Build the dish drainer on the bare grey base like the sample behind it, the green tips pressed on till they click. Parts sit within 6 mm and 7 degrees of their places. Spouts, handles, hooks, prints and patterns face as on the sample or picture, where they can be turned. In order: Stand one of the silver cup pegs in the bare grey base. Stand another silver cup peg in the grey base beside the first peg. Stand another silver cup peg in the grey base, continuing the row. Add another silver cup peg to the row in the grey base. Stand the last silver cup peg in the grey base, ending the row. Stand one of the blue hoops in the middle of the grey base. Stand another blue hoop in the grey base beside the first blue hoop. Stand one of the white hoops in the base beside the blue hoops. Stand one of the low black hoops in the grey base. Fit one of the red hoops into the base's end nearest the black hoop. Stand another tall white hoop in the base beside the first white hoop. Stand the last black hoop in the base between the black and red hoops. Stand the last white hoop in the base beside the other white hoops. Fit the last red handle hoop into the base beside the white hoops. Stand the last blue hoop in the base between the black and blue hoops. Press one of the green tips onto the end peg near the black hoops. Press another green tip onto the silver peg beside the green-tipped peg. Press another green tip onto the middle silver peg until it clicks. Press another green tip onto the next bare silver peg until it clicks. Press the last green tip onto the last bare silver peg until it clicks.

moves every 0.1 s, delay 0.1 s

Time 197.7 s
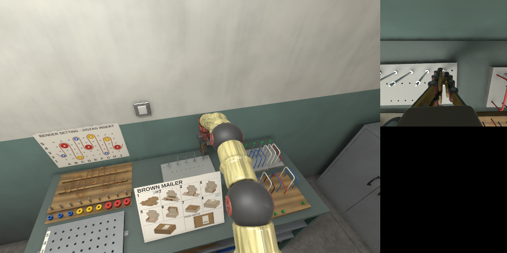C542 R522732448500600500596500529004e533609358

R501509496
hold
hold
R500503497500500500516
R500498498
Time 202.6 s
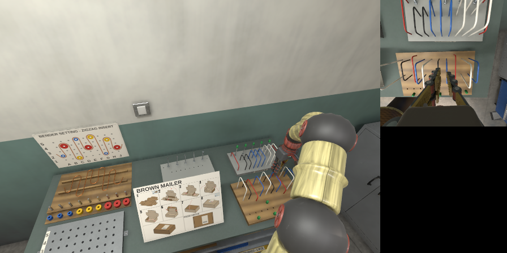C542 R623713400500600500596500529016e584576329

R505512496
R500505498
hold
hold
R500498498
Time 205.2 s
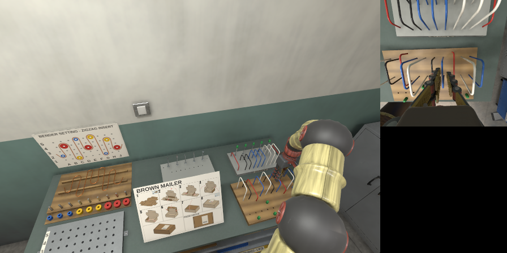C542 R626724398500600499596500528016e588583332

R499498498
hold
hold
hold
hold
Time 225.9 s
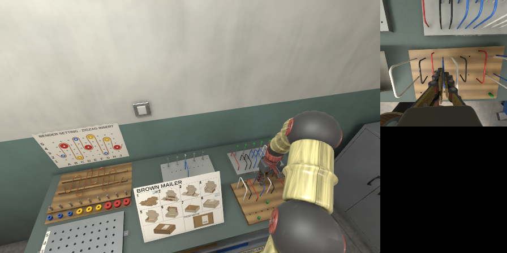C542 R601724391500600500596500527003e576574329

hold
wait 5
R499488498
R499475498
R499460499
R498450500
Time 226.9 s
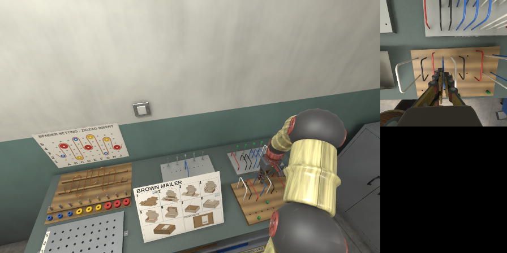C542 R600718391500600500596500527003e575571327

R495446505
R488450510499500500500
R476467522
R465486532
R458501536
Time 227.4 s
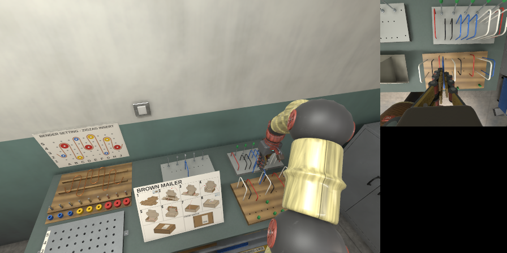C542 R593695399501600500596499527003e568560321

R456507534
R454508529
R453508525501499501500
R451508522
R449509521
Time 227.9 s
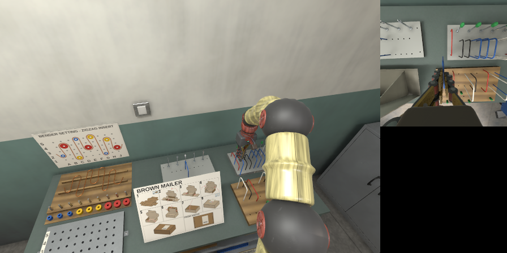C542 R569700414501600499596500528003e558567331

R448510518
R447510514
R446509511
R445509507
R445509503
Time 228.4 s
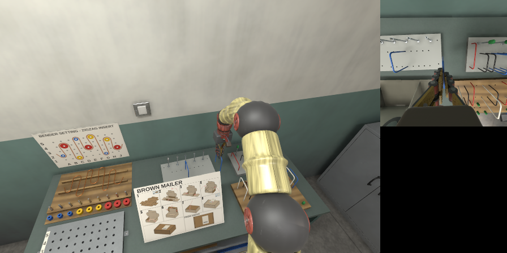C542 R541706422501600499596499528003e545574338

R446509500
R446509497
R448510495
R454510493
R463510493
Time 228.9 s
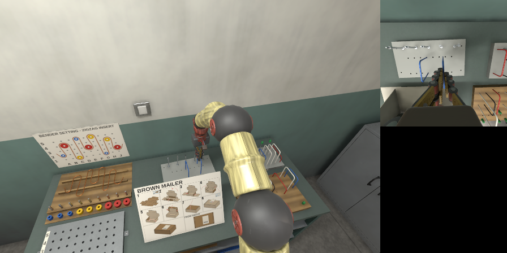C542 R512712422501600499596499528003e530579340

R476510494
R487508496
R495503498
R500500499
hold
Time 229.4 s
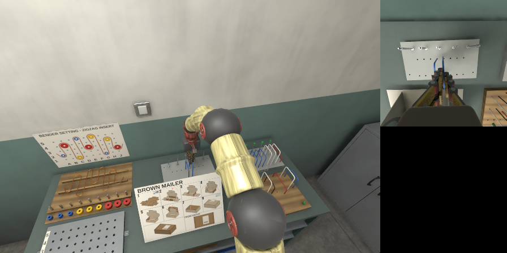C542 R502717420500600500596500528003e524582341

hold
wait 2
R503498499
hold
hold
R502498499
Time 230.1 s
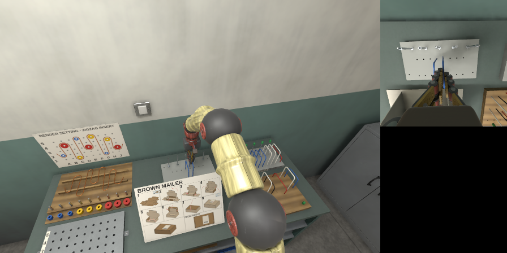C542 R502717420500600500596500528003e524582341

hold
hold
R502499496
R503501493
R504501494
R503501496
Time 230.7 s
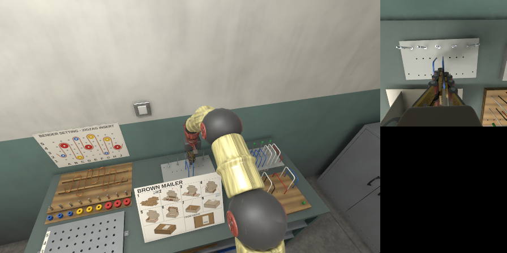C542 R503717419500600500596500528003e524581340

R502502498
R501504498
R501505499
R501505499
hold
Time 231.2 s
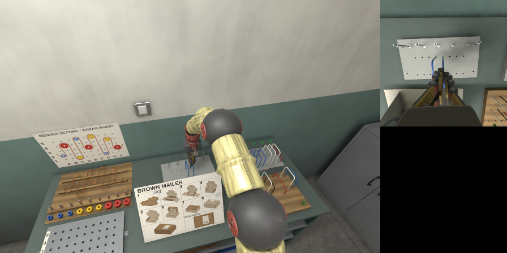C542 R504720418500600500596500528003e524582341

R501502498
hold
hold
R501505498
R501509497
R501511497
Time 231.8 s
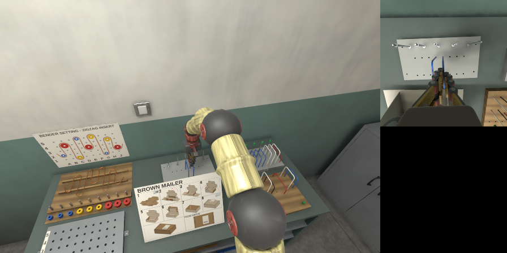C542 R503721419500600500596500528003e524583342

R501512497
R501513496
R501513496
hold
hold
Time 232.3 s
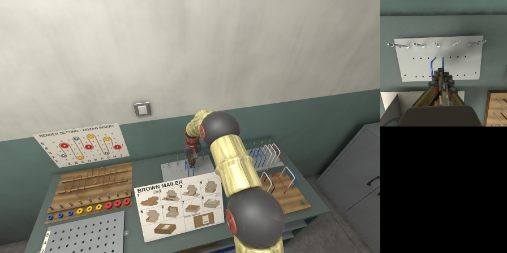C542 R503724419500600500596500528003e523585343

R501503498500500500510
R501498498500500500507
R501497499
hold
hold
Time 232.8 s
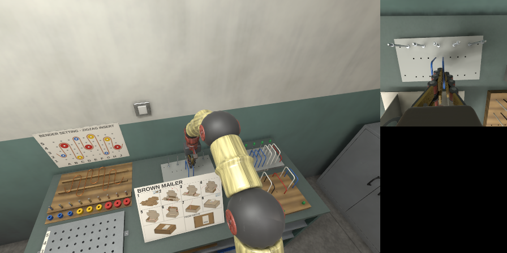C542 R503724418500600500596500528009e523585342

hold
hold
hold
hold
R501489499500500500504
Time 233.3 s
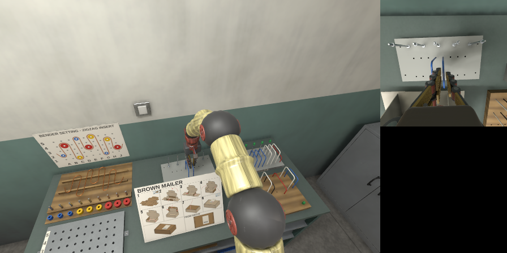C542 R503724418500600500596500528013e523584342

R503478499
R509466498
R518461495
R532467491
R544479487
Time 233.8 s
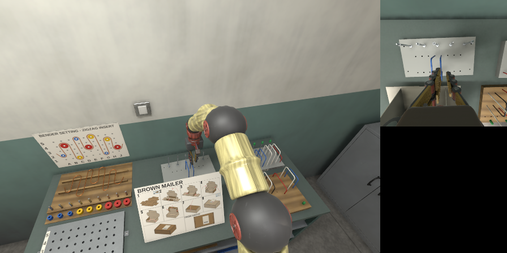C542 R507712417500600500596500528017e527576337

R551490484
R551495483
R550498480
R549498478
R548497477
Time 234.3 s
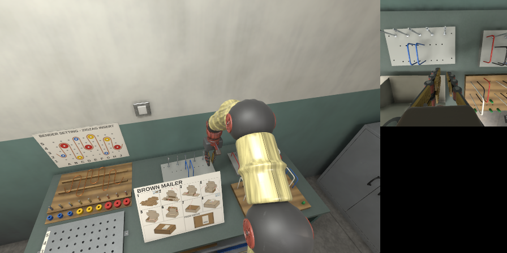C542 R532706409500600500596500528017e539567331

R547497475
R546497474
R544498472
R543499470
R541500470
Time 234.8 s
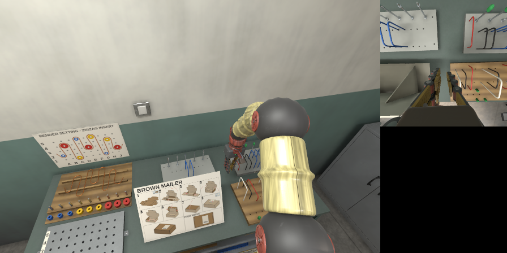C542 R557706397499600500596500528017e552562324

R534502473
R527505477
R517508484
R508508492
R502504496
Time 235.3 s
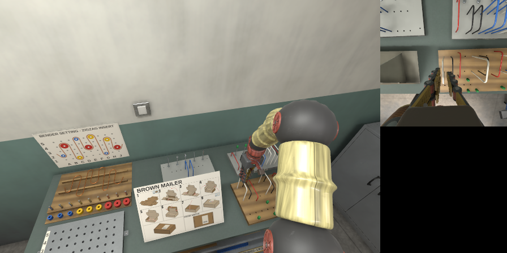C542 R574709385500600500596500528017e560560319

R500500498
hold
hold
hold
hold
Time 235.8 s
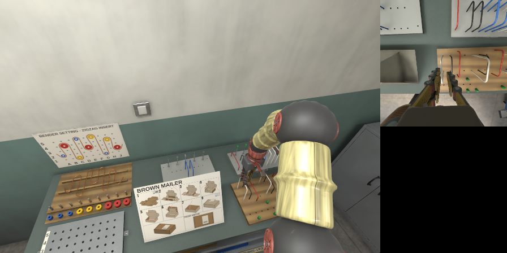C542 R575710384500600500596500528017e561560319

R498498499
R497498499
hold
hold
hold
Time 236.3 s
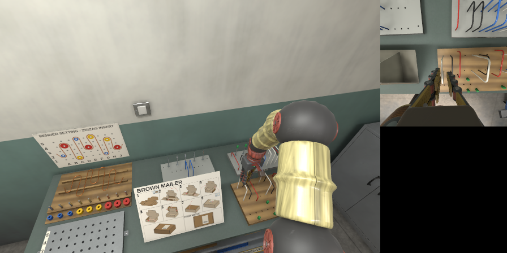C542 R575710384500600500596500528017e560560319

R499507498500501500500
R499515498
R499516499
R499511499
hold
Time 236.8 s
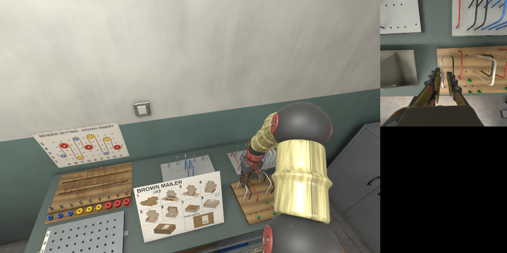C542 R575716384500600499596500527017e561563322

R499499498
hold
hold
R500499499500500500483
hold
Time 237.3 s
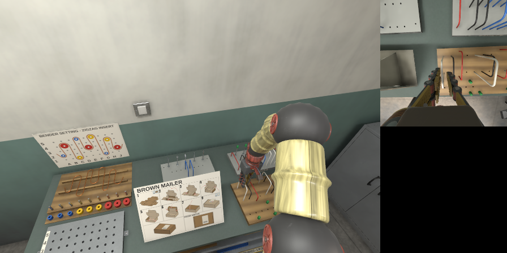C542 R575717384500600500596500527017e561564323

R499498499
hold
hold
hold
hold
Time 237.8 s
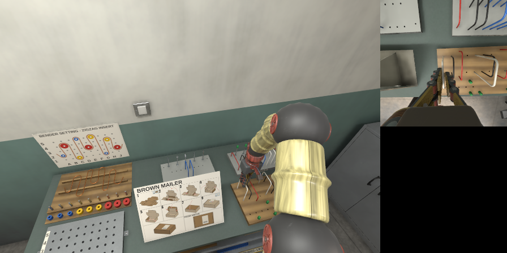C542 R575717384500600500596500527004e561564323

hold
hold
hold
hold
hold
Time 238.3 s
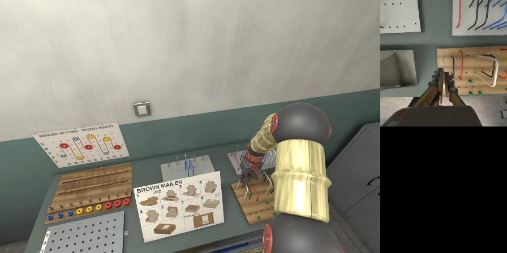C542 R575717384500600500596500527003e561564323

R499488499
R499477499
R497463501
R492456503
R479461511
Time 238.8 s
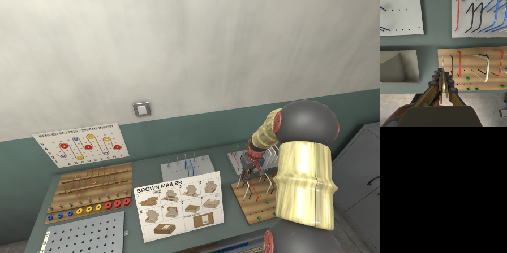C542 R574706384500600500596500527003e559559318

R466473520
R457488526
R453496528
R453501527
R454501526
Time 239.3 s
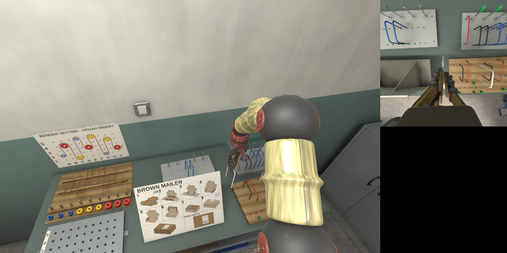C542 R554697396501600499596499527003e550557319

R455502525
R454502525
R454503526
R454503527
R455506526
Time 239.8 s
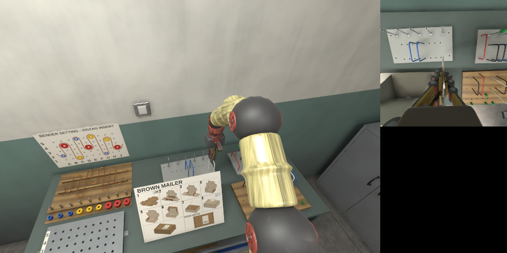C542 R529699411501600499596499527003e539564328

R458509525
R466514520501499501500
R476517514
R487516507
R495513502
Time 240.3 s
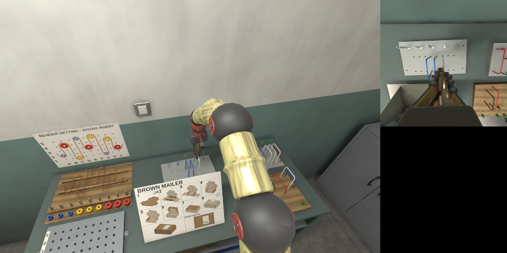C542 R511706421501600499596500528003e529575337

R500507499
hold
hold
hold
hold
hold
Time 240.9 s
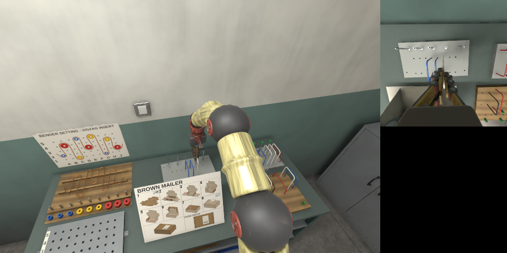C542 R509709422500600500596500528003e528577339

R502498500
hold
R502498499
hold
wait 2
R502499496
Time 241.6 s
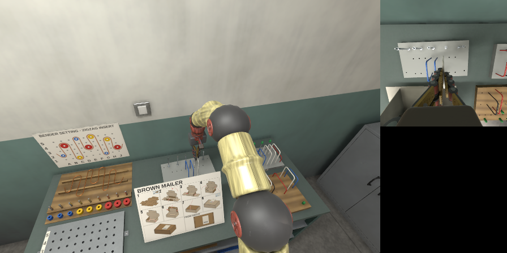C542 R510709422500600500596500528003e528578339

R502501493
R502501492
R501501494
R501502497
R501504499
